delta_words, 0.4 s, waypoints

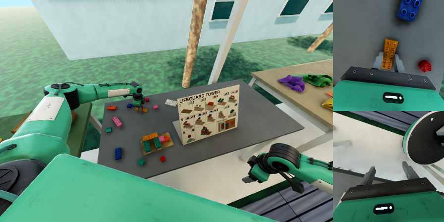R 393 591 134, 1 100 0, -74 1 -67, 80. L -205 657 609, 1 100 0, 22 0 98, 31. Base. Head 15 48. Camera 670, 0 74 67, 100 0 0

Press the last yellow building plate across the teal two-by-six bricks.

R right 0 L right 3 up 41 near 9 ccw 1 close 10 B500500500 E499500
